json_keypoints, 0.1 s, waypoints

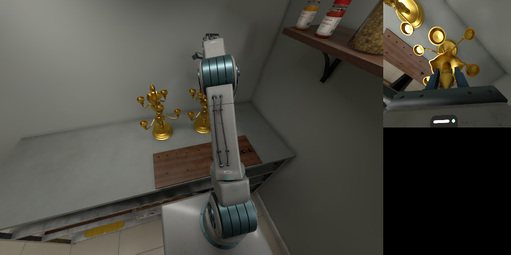R 670 -128 339, 0 1 -100, 74 -68 -1, 37. Base. Camera 0 130 784, 65 -16 -75, -24 -97 0
{"arm": {"points": [670.9, -128.3, 459.4, 649.7, -108.4, 339.5, 691.3, -146.8, 339.2]}, "base": [0.0, 0.0, 0.000]}

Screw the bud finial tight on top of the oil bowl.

{"arm": {"points": [671.5, -127.5, 458.9, 642.5, -125.0, 339.1, 699.1, -127.7, 338.7]}}
